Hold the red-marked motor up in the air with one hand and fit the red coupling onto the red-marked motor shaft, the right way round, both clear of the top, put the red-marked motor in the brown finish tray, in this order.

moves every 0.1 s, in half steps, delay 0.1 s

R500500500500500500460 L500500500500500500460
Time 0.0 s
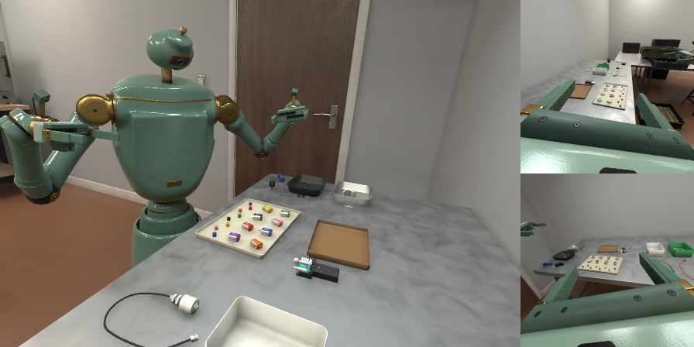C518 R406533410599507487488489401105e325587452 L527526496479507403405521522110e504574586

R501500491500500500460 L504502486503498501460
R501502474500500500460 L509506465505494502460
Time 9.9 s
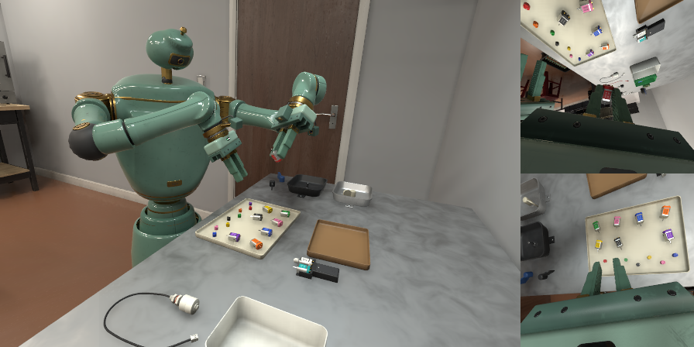C518 R491565432546589494466511407022e399535416 L515538405466574442556466424019e528529502

R522552520497494533500 L544484510497484497500
R515554512495496529500 L528488507497490499500
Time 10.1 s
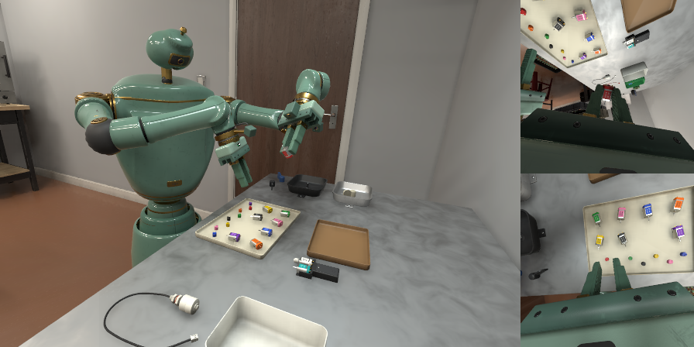C518 R494572435531595493467504406022e406532420 L521537406471573438561465429019e529528505

R508546504497498520500 L511494502499496498500
R501534497498498511500
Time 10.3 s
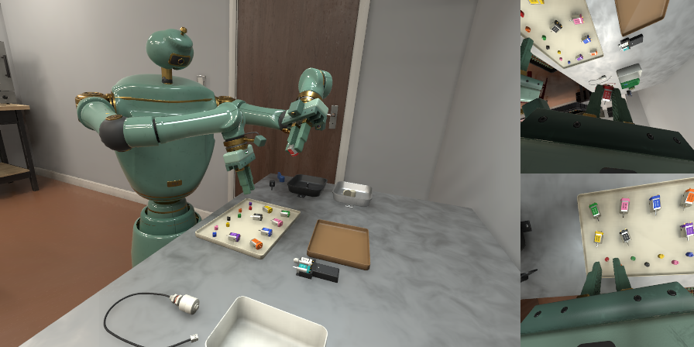C518 R495576435526596492468501405022e410532424 L522536407472573438562464430019e530528505

R497518497 L498498501
hold
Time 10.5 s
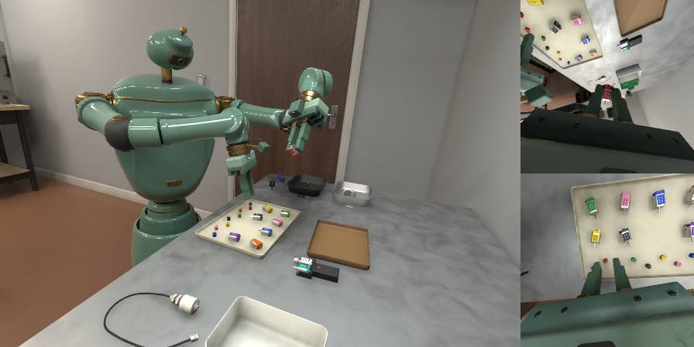C518 R495579434524597492468500405022e411532424 L522536406472574438562464430019e530528505

R501498502
hold
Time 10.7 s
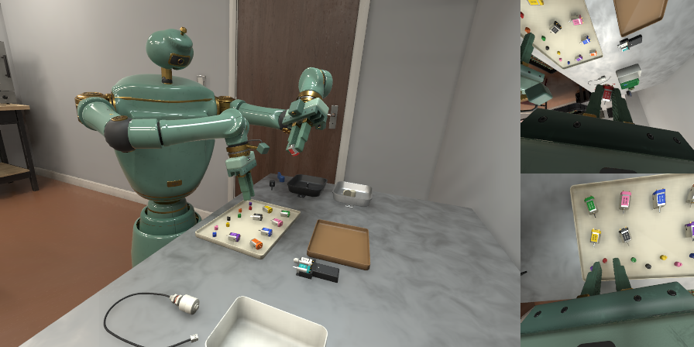C518 R495579434524597492468500405022e411532424 L522536407472574438562464430019e530528505

R501500502
R501510504
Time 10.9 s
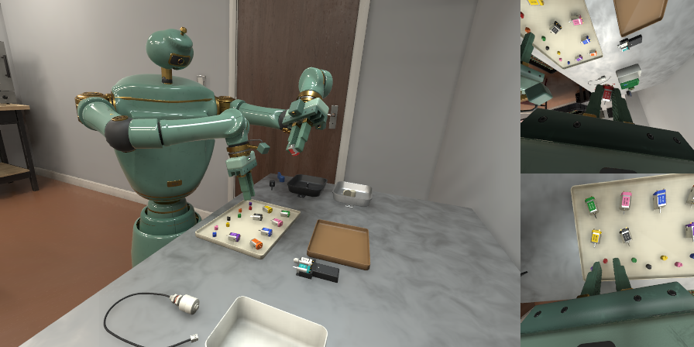C518 R495579434524597492468500405022e411532424 L522536407472574438562464430019e530528505

R505520509
R507530508
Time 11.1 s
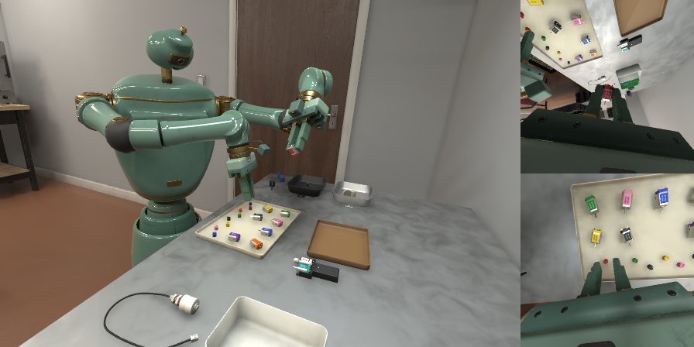C518 R496581435524597492468500405022e412534425 L522536407472574438562464430019e530528505

R508534504
R504528501
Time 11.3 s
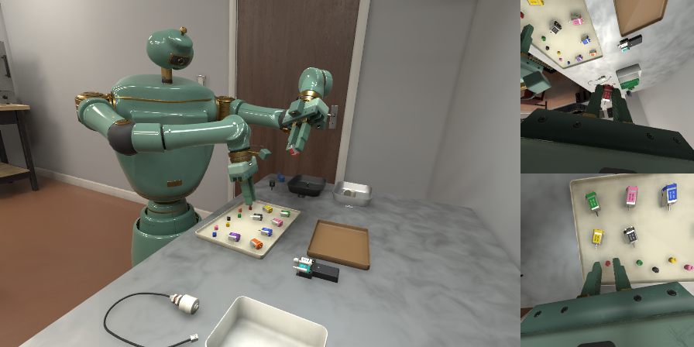C518 R497585436524597492468500405022e412536426 L522536407472574438562464430019e530528505

R503516501
R501506502
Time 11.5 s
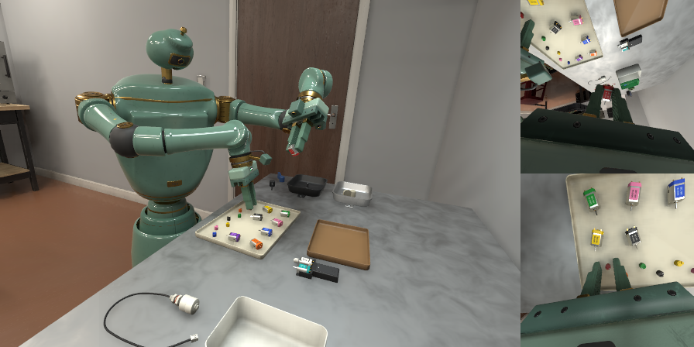C518 R497587436524597492468500405022e412537427 L522536406472574438562464430019e530528505

hold
hold
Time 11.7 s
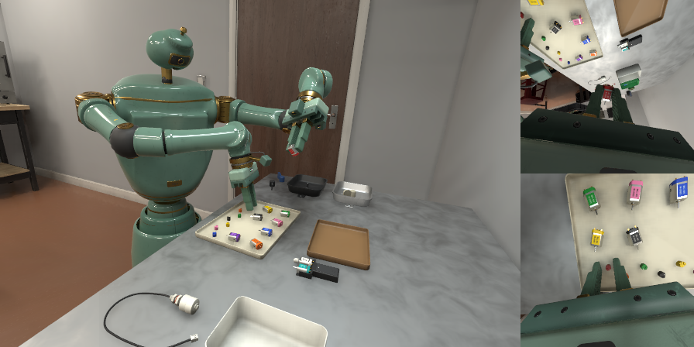C518 R497587436524597492468500405022e412537427 L522536407472574438561464430019e530528505

R498500501500500500478
hold
hold
